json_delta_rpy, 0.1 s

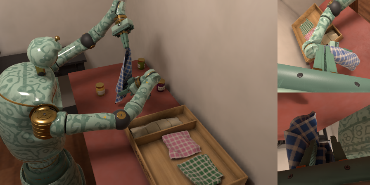R 512 -21 142, -64 50 -58, -62 -79 1, 32. L 551 -9 409, -7 -75 -66, -62 55 -56, 2. Base. Camera 239 -1020 906, 28 75 -60, 93 -35 -1

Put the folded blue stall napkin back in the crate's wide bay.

{"right": {"grip": 0.28}, "left": {"grip": 0.00}}
